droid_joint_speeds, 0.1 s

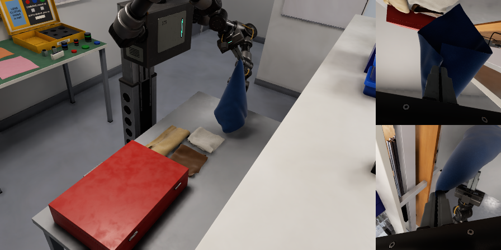R joints 141 7 -124 116 -29 1 -102, 510 29 415, 43 42 -80, -69 -42 -59, 2. L joints 60 51 -102 110 11 15 57, 479 93 178, 25 -96 -14, 97 25 0, 2. Torso joints 795. Base. Camera 1027 -1113 941, -45 66 -60, 80 60 7

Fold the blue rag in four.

[0.00, -0.04, 0.04, -0.11, -0.09, 0.22, 0.62, 1.00, 0.05, 0.10, -0.01, 0.13, -0.08, -0.09, 0.04, 0.98, -0.002, 0.000, 0.000, 0.00]
